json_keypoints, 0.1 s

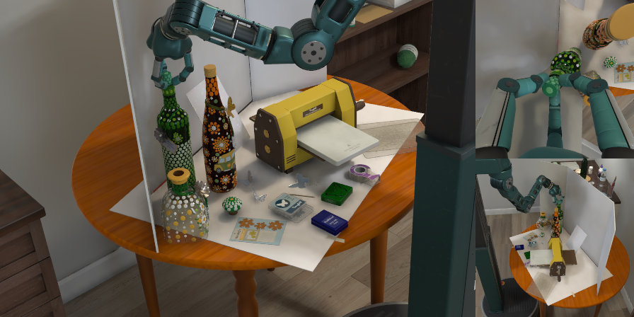R 479 329 329, 32 -4 -95, -93 15 -32, 17, tips 0 -18 152, 13 8 151, -15 8 151. Camera -858 1169 1074, 68 -52 -53, -64 -76 -8
{"arm": {"points": [440.3, 333.7, 443.0, 496.0, 326.0, 335.4, 461.6, 331.6, 323.5], "thumb": [0.0, -18.2, 152.3], "index": [13.1, 7.5, 151.0], "middle": [-14.6, 8.4, 151.2]}}

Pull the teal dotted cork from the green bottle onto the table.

{"arm": {"points": [431.4, 336.4, 433.0, 498.7, 325.6, 331.9, 460.0, 331.6, 314.6], "thumb": [0.0, 12.9, 132.3], "index": [-21.0, -11.5, 122.1], "middle": [20.5, -11.6, 122.2]}}
